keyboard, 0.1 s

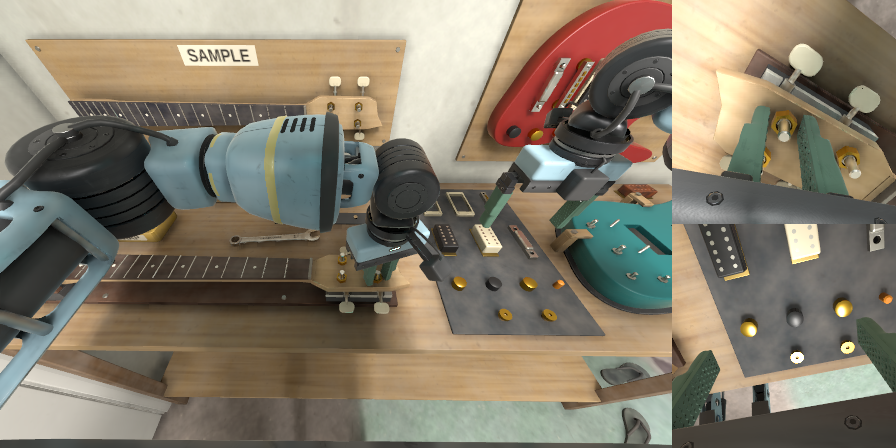R 311 277 277, 0 100 0, 100 0 -1, 110. L 74 369 227, -1 100 0, -95 -1 -31, 24. Base. Camera 1293, 0 72 69, 100 0 0

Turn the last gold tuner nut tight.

R> x1 L> q12
